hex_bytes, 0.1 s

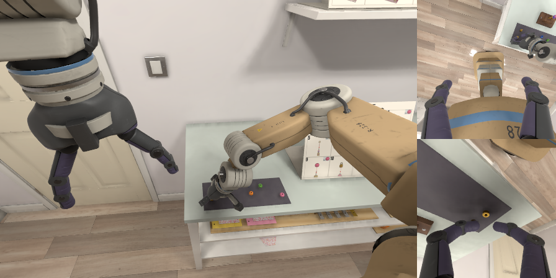R 11 580 331, -24 93 28, -75 0 -66, 21, tips 0 -19 130, 0 18 131. L -127 224 150, 0 100 0, 92 0 40, 126, tips 0 75 146, 0 -74 147. Base. Camera 608, 0 67 74, 100 0 0

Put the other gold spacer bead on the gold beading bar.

8027FE804800800800D4C800800800800800800800800800800800800000800800800800800800800800800
